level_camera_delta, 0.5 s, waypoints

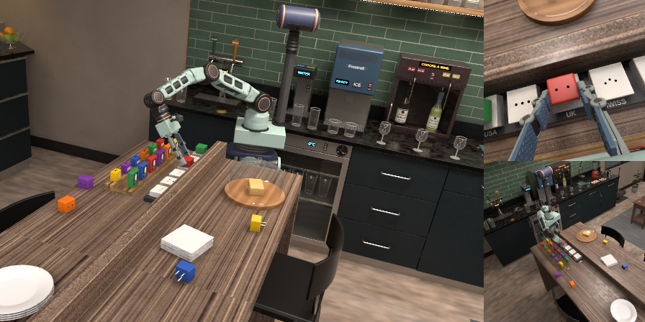R -154 768 1795, 54 83 -17, -28 -1 -96, 47. Base. Camera 842, 5 39 92, 99 -12 0

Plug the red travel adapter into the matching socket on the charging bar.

R500496500501500500491 B500500500
